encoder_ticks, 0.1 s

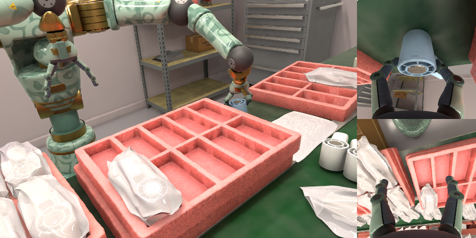R joints 101 15 -84 101 97 -97 -3, 356 34 227, 0 0 -100, 0 100 0, 83, tips 0 -49 96, 0 49 97. L joints 97 66 -125 65 93 -77 72, 345 491 49, -29 20 -94, -32 -94 -10, 49, tips 0 31 97, 0 -29 97. Torso joints 336. Camera 937 1 401, -81 38 -45, 47 88 -9
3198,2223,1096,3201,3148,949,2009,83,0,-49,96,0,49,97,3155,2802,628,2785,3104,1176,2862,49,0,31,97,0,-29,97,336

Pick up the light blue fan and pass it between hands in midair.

3198,2223,1096,3201,3148,949,2009,83,0,-49,96,0,49,97,3155,2802,628,2785,3103,1176,2862,48,0,29,97,0,-29,96,336
